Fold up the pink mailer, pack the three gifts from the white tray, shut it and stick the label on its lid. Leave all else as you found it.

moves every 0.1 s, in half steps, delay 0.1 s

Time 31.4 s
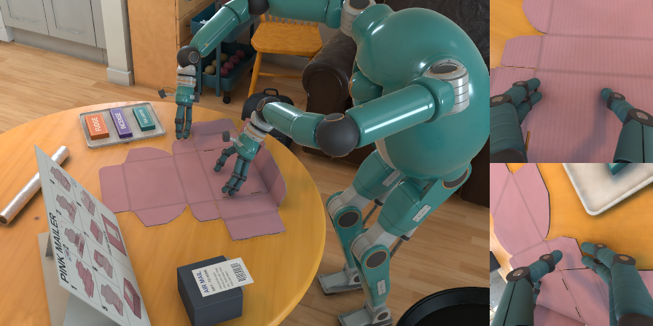C537 R463733599492584447511554584028t500478645i512523647m488524647e518656675 L498735548449583478468505595092t500555646i512446646m488446647e560663497

R503480490
R501468488m500496500 Lt500509499
R503464482m500494500 Lm500498500
R504462474m500492499
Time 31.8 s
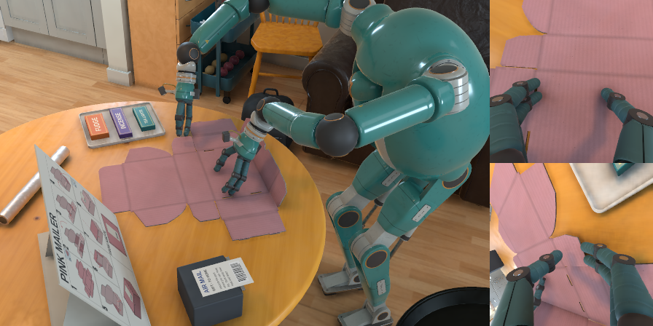C537 R463728598492584447511554583029t500478645i512522647m488527648e518652676 L498735548449583478468505595092t500555646i512446646m488446647e560663497

R507464466m500490498
R511468457m500488498 Lt500510499
R512476453m500487497
R507492462m500488498 Lm500498501
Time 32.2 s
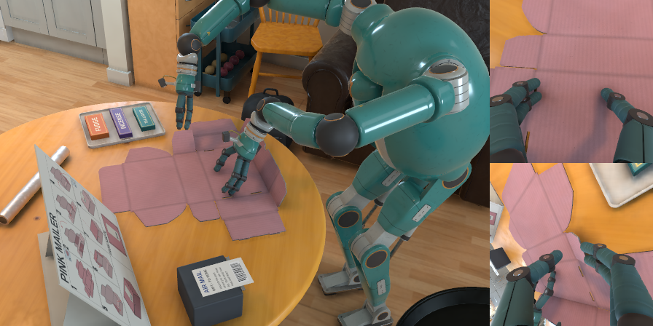C537 R465719592493584447511554584027t500478645i512522647m488524647e517647673 L498735548449583479468505595092t500555646i512446646m488446646e560663497

hold
Rm500499501
Rm500504502
Rm500506501
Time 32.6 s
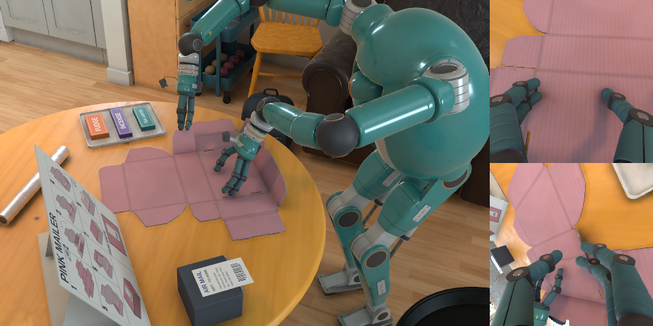C537 R466718589493584447512554583023t500478645i512522647m488514645e517647672 L498735548449583478468505595092t500555645i512446646m488447647e560663497

Rm500506501
Rm500505501 Lm500497501
R498504498i500498499m500504501
Rm500504501
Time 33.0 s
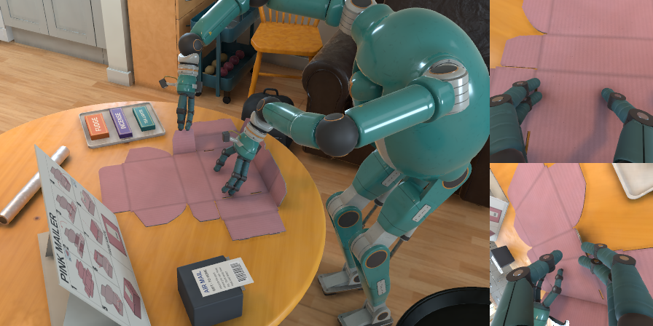C537 R466718589493584446512554583026t500478645i512523647m488518646e517647672 L498735548449583478468505595092t500555645i512446646m488446647e560663497

Ri500497499m500505501
Lm500496500
Ri500496499m500506501
R491502509
R484496527i500495499m500507502
R479506542
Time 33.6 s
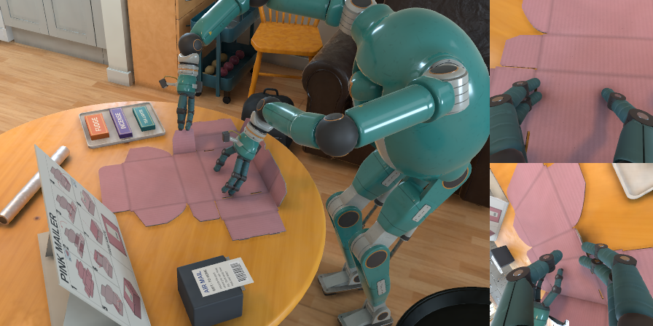C537 R465718590493584446512554583027t500478645i512522647m488521646e518648674 L498735548449583478468505595093t500556645i512446646m488446646e560663497

R480534551502500498500i500499500m500500501
R485558539504500498500i500501500m500497499
R491568515506500500500i500502500
R501556484510496499500e489516465 Lt500509499
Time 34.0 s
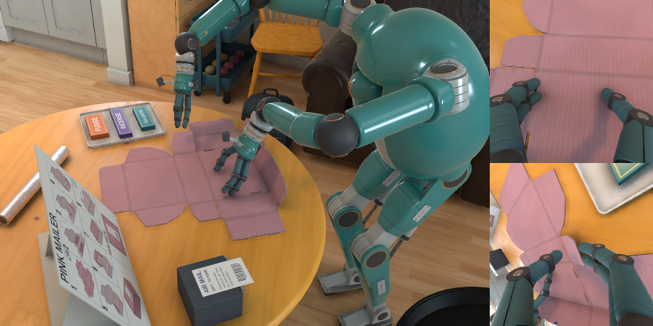C537 R462726599493585448512553584026t500478645i512520646m488523647e518653676 L498735548449583478468505595093t500555645i512446646m488446646e560663497

R509532455514488499500
R507510454512488499500
R504506478506494498500 Lt500508499
Lm500496501
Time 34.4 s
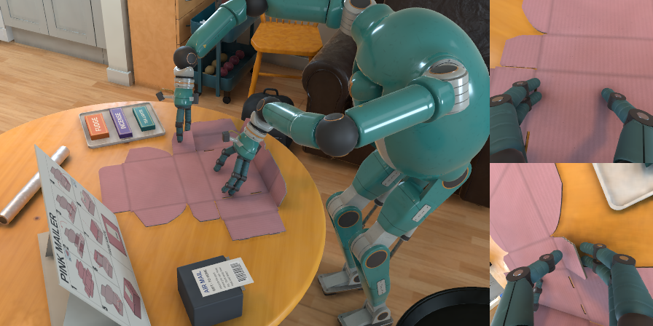C537 R464732592497589455506545589026t500478645i512521646m488522647e515654666 L498735548449583478468505595093t500556645i512446646m488446646e560663498

hold
Rm500499500 Lt500508500
R497500492508494503500t500505500i500496500m500495500
R497494482518486505500
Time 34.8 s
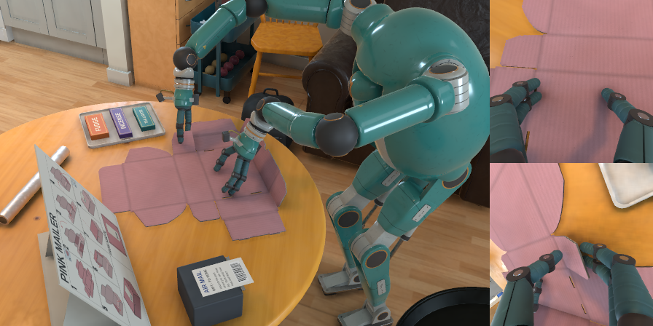C537 R464732592497589455505545589026t500478645i512521646m488521647e515653665 L498735548449583478468505595093t500555645i512446646m488446647e560663498

R500490474523480508500t500505500i500496500m500495500
R500488474525478508500t500505500i500496500m500495500 Lt500508499
R500488474527480508500t500505500i500496500m500499500 Lm500496500
R500488474527480508500t500505500i500496500 Lt500507499
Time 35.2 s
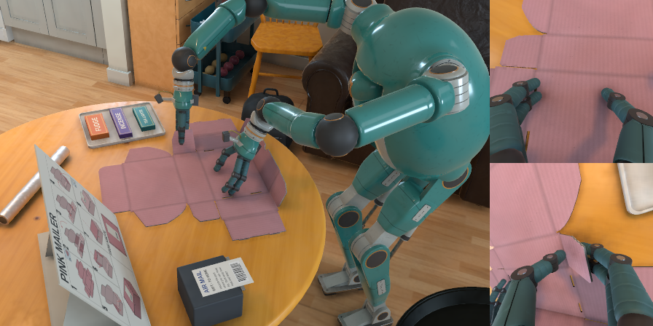C537 R465729587497596471489528595014t500485645i512516646m488517647e514649653 L498735548449583478468505595092t500555646i512446646m488446647e560663498

R500488474525478508500t500505500i500496500m500501499
R500488474525478508500t500505500i500501500
R500492480520484506500t500505500i500501500
R499498488t500505500
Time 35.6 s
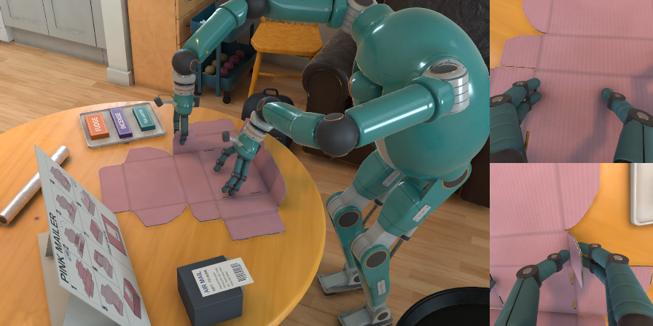C537 R466726582494599489473509596009t500491645i512516647m488517646e515646641 L498735548449583478468505595092t500555645i512446646m488445647e560663498

Rt500501499i500495499m500498500
Rt500504497i500491497m500495499
Rt500508495i500488496m500491497
Rt500509495i500489496m500491497
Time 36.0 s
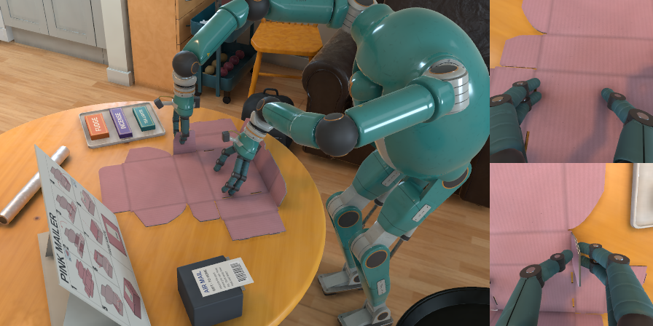C537 R466726582494599491472507596001t500495644i512513646m488515646e515646641 L498735548449583478468505595092t500555645i512446646m488445646e560663498

R502500500500500502500t500509496i500489496m500493498
R510496503t500508496
R520492506498500504500 Lt500507500
R529492508498500506500t500508496
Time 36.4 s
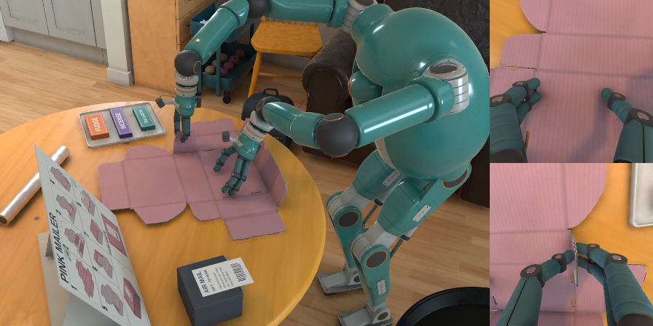C537 R467725582492599491472507596000t500497643i512512646m488512645e515643644 L498735548449583478468505595092t500555645i512446646m488445646e560663498

R537494509498500506500m500493497 Lm500497500
R541498511500500506500e506462527
R543504511500500506500e506468525
R543508511498502504500e506476527
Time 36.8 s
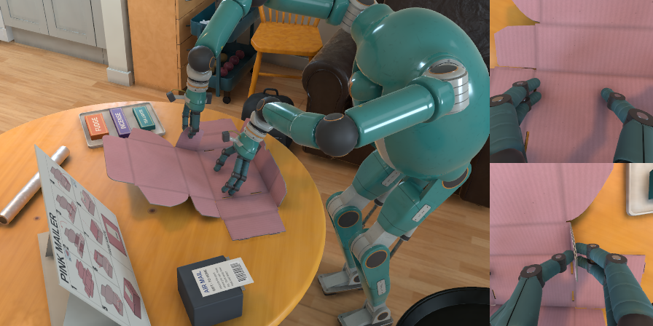C537 R474722584485598489471506596000t500497643i512511646m488512646e516635651 L498735548449583479469505595092t500555646i512446646m488445646e560663497

R543514509496504504500
R542518507496506504500
R540522507496508504500 Lm500498501
R536526507496508504500
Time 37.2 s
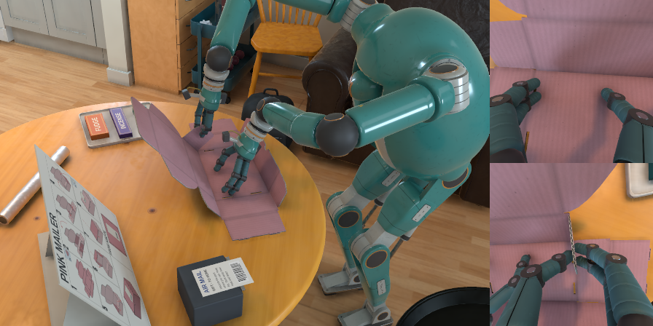C537 R482723586479597486475508596000t500496643i512511645m488513646e517631655 L498735548449583479469505595092t500555646i512446646m488445646e560663497

R532528504496508502500t500509496i500492498m500491497 Lt500507499
R526530504498508502500
R520530504498508502500 Lm500498501
R516528501498506502500
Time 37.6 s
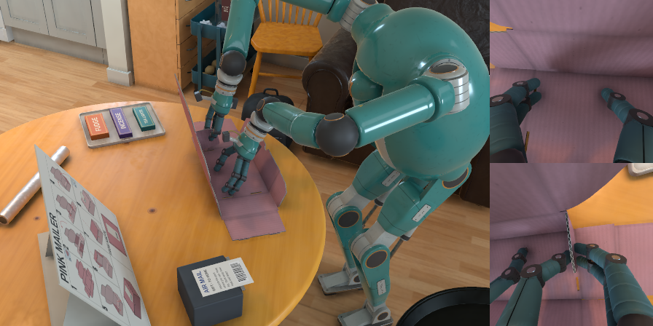C537 R488727587474595485480510597000t500496643i512510645m488513646e517631656 L498735548449583478468505595093t500555645i512446646m488446646e560663498

R512532501498504504500 Lt500506500
R506538500497502508500
R502540502500500506500
R502544502
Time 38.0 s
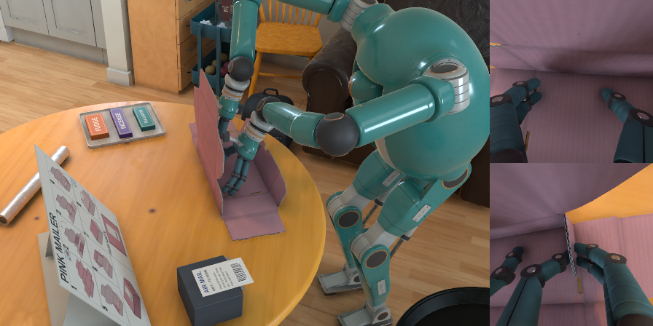C537 R490731587468593483482511598000t500496643i512510646m488513646e517633655 L498735548449583478468505595093t500555645i512446646m488446647e560663498

R500538500e495518488
Re497510490
hold
Lt500505500
